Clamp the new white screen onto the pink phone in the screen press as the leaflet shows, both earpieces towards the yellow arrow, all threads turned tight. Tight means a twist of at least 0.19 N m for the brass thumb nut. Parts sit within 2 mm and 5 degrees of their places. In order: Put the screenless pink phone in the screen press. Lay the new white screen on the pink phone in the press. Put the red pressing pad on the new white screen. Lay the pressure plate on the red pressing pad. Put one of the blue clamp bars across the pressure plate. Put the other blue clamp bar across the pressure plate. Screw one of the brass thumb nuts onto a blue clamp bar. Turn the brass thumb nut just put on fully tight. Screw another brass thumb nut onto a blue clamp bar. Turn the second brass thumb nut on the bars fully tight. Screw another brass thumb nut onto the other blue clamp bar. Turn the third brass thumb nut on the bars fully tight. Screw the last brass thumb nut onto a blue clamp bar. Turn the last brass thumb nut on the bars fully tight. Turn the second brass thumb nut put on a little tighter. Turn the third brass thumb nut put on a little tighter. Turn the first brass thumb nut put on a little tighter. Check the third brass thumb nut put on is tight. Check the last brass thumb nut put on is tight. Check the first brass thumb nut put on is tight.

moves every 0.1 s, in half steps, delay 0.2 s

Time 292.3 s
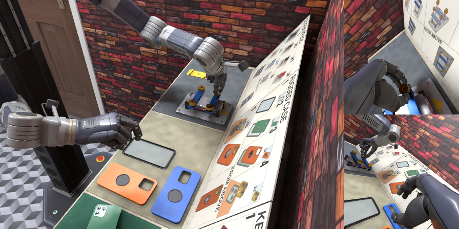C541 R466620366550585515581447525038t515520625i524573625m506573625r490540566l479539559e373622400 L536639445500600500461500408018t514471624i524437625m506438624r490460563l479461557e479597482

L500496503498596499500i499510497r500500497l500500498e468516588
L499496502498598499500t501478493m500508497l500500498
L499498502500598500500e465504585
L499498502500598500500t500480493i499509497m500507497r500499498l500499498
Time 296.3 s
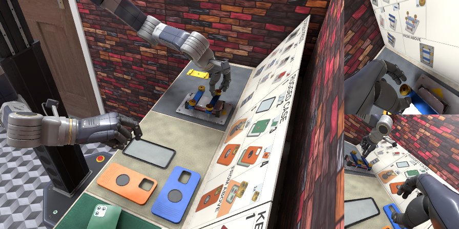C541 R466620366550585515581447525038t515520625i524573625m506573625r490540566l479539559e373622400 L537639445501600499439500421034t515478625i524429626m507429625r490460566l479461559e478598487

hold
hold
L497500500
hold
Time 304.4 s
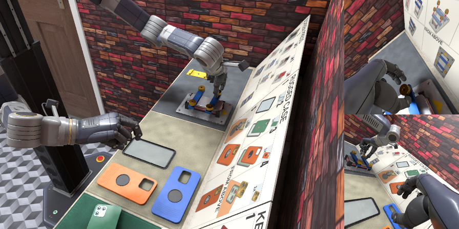C541 R466620366550585515581447525038t515520625i524573625m506573625r490540566l479539559e373622400 L536639445500600500462500408031t515476624i524431625m506430626r490459566l478461560e479597482

Lt499500500i500505500m500505500
Lt500493498i499503499m500504498l501500499
Lt501483495i499506498m500506497r500500497l501499498
Lt502478493i498508497m500507496l501499497
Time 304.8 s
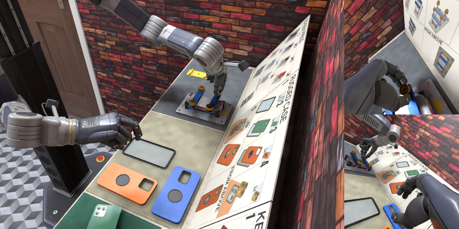C541 R466620366550585515581447525038t515520625i524573625m506573625r490540566l479539559e373622400 L536639445500600500462500408021t515473625i524437626m506437626r490459566l478461560e479597482

L499498502500504500500t502477492i499509497m500508496r500500497
L499498502500536500500m500509496r500500497l501500498e495506535
L500498503498574499500r500500497l500500498
L500496503498594499500l500500498
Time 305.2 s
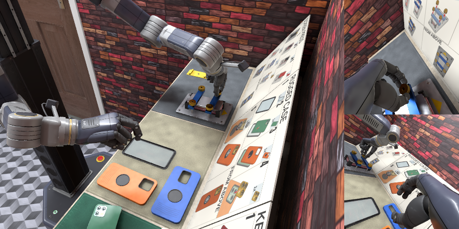C541 R466620366550585516581447525038t515520625i524573625m506573625r490540566l479539559e373623400 L536639445500600500457500410018t515470624i524438625m506438624r490459563l479460557e479597485

L500498503500598500500t502479493m499508497r500500497l500500498e468512588
L500498503500598500500t502480493i498508497l500499498
L499496502500598500500t501481493m500507497r500499497l500499498e466498586
L499498502498598499500t501481494m500506498l500499498
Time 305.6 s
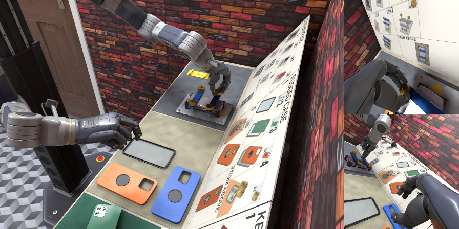C541 R466620366550585515581447525038t515520625i524573625m506573625r490540566l479539559e373622400 L536639445499600500410499457017t516470624i524438625m506438624r490460560l479460554e472600503

L499498502498598499500t500482494m500506497r500499498l500499498e477480574
L499496502498596499500r500499498
L498498499498594499500l500499499
L498496499498590499500t499481494i499510497m500507497r499499499
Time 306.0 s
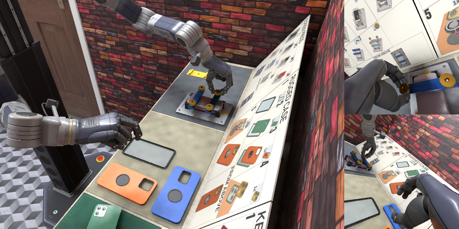C541 R466620367550585515581447525038t515520625i524573625m506573625r490540566l479539559e373623400 L536639445499600501404499528017t516470624i523437625m506438624r490459557l478459552e467596519

L499496502498588499500
L499496502498586499500t499480493m500508497r500499500
L498496499498584499500r500499500
L498498499500586500500
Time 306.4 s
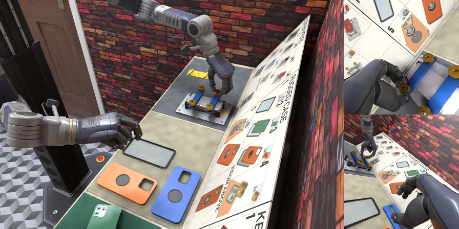C541 R466620367550585515581447525038t515520625i524573625m506573625r490540566l479539559e373623400 L536639445500600501443499582017t516469624i524436625m505438624r490458556l478458551e471589524

L498496499499592502500t499481494
L497496500499596502500e560464435
L497498500498598499500
L496496499498586499500t497483494m501508497
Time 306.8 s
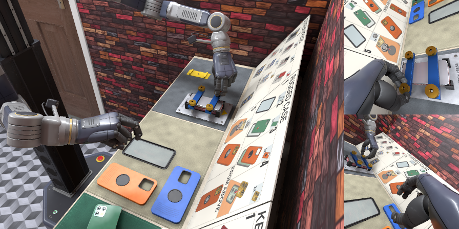C541 R466620367550585515581447525038t515520625i524573625m506573625r490540566l479539559e373623400 L536639445500600501496499600017t517469624i524436625m505438624r490457556l478458551e478585517

L496496499500550500500
L496496499t494483494m501506498
hold
Lt492484494i498510497
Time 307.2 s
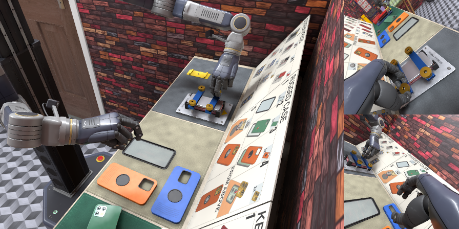C541 R466620366550585515581447525038t515520625i524573625m506573625r490540566l479539559e373623400 L537639445499600500552500586017t520469624i524436625m506438624r490457556l478458551e488578503

Li499508497m500508496
Lt493485494
L500496497
Lt493483494
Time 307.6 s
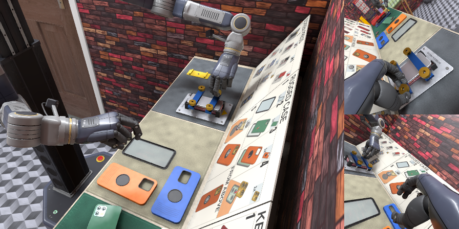C541 R466620367550585515581447525038t515520625i524573625m506573625r490540566l479539559e373623400 L536639445499600500552500586017t518469624i524438624m506437625r490457556l478458551e488578503

Lt494480493m500509497
Lm500509496
Lt493480492
Lt496483494
Lt497492498i499503499m500504499
Lt500501500i500499500m500499500
Lt500502500i500498500m500498500
Lt499503500i500497500m500497500
Lt499503500i500496500m500496500
Lt498505500i500494500m500494500r500501502l500501501
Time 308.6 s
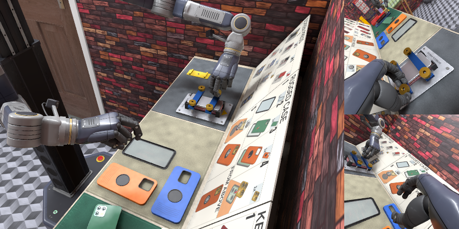C541 R466620367550585515581447525038t515520625i524573625m506573625r490540566l479539559e373623400 L536639445500600500552500585021t518472624i524436624m506435625r490457556l478458551e488578502

Lt498505500i500495501r500502506l501502505
Lr500501505l500502504
Li500498501r500501503l501502506
Lt499500500r500500502
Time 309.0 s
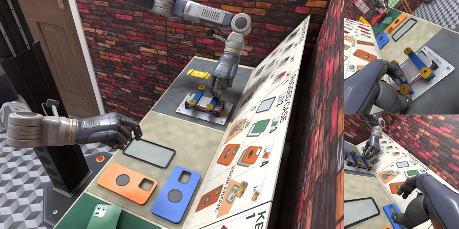C541 R466620366550585515581447525038t515520625i524573625m506573625r490540566l479539559e373623400 L536639445500600500552500585032t517477624i524430625m506429625r490459559l478460554e488578502

L497498500500470500500r500500502l501501504e484510533
L497500500500426500500r500500502
L497500500500402500500r500500502e442536586
L497496500498398499500r500500502
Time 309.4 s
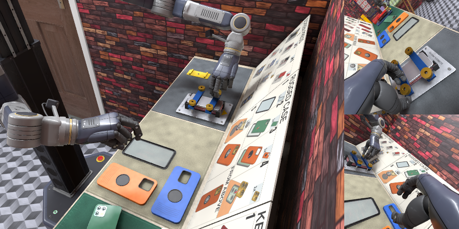C541 R466620366550585516581447525038t515520625i524573625m506573625r490540566l479539559e373623400 L537639445500600501537499593034t516478624i524429626m506429625r490459563l479461559e484581510

L497496500500402497500
L497498498500408500500e447542527
L498500496500410500500r500501501e448562498
L500498497500410500500
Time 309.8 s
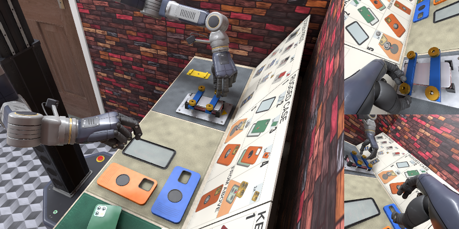C541 R466620367550585515581447525038t515520625i524573625m506573625r490540566l479539559e373623400 L537639446500600501472499596034t515478624i524429626m506429625r490459565l479461559e474586522

L498498499498410499500r500501501
L497498500500408500500
L497498500502406501500
L500500500501432498500
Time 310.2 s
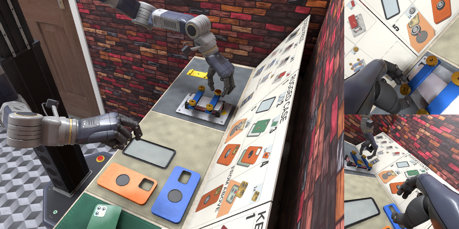C541 R466620367550585515581447525038t515520625i524573625m506573625r490540566l479539559e373622400 L536639445500600499414500551034t515478624i524429626m506429625r490460566l479461560e465599518

hold
L496500502503494500500
L498500503
L497500500
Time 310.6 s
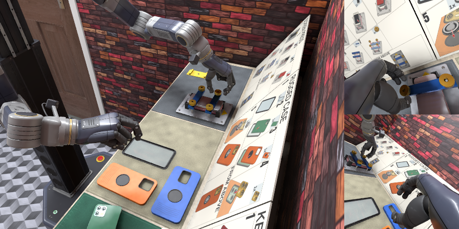C541 R466620366550585515581447525038t515520625i524573625m506573625r490540566l479539559e373622400 L537638445501600499401501514034t515477624i524429626m506429625r490460566l479461560e465603512

hold
hold
L497500500
L496500502
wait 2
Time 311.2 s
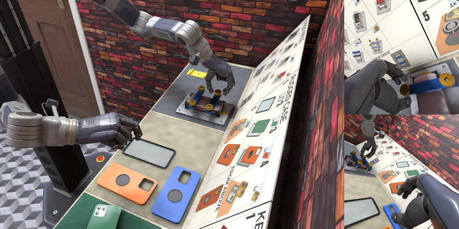C541 R466620366550585515581447525038t515520625i524573625m506573625r490540566l479539559e373622400 L537639445500600500401500514034t515478624i524429626m506429625r490460566l479461560e465603512

hold
Lt500496501i500506500m500504501
hold
Lt500496500i499506500m500504500
Lt499494500i499506500m500506500
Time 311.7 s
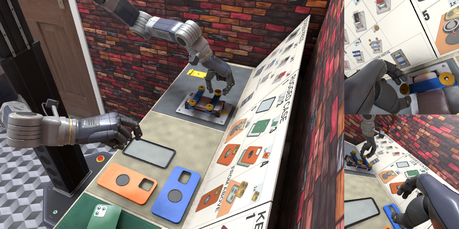C541 R466620366550585515581447525038t515520625i524573625m506573625r490540566l479539559e373622400 L536639445500600500401500514028t516475625i524433626m506431626r490460566l479461560e465603512

Lt499494500i500506500
Li500501500m500505500
Lt500501499m500506499
L497500500t500493498i499505499m500503499
